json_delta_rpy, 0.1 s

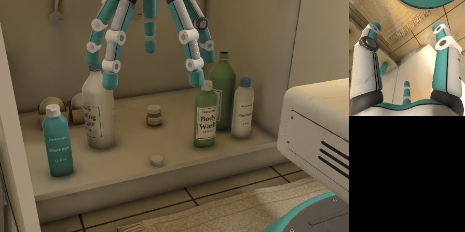R 349 291 511, 0 0 -100, 0 100 0, 158, tips 0 -90 147, 85 -28 147, 53 73 147, -53 73 147, -85 -28 147. Camera -116 456 657, 83 -36 -42, -39 -92 1

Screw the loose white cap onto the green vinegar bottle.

{"arm": {"position": {"x": -0.3, "y": -0.3, "z": -9.2}}}
